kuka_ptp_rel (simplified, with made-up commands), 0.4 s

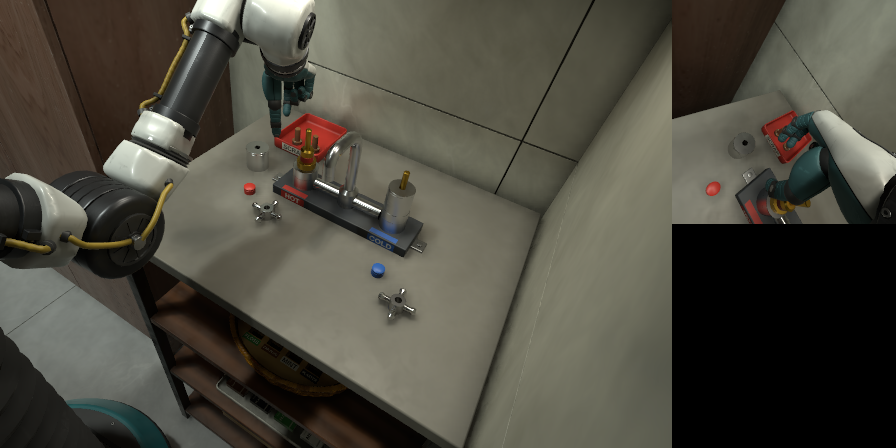R joints 43 5 88 18 -95 -18, 613 -220 128, 0 -1 -100, 92 40 0, 53, tips 15 13 124, 24 81 125, 6 81 125, -10 40 66, -22 39 59. Torso joints 353. Base. Camera 73 -540 500, 68 23 -70, 43 -90 11

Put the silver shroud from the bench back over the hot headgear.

PTP_REL {A1 -0.62, A2 -3.12, A3 -8.22, A4 3.98, A5 4.90, A6 -12.65}
GRIP(53.3)
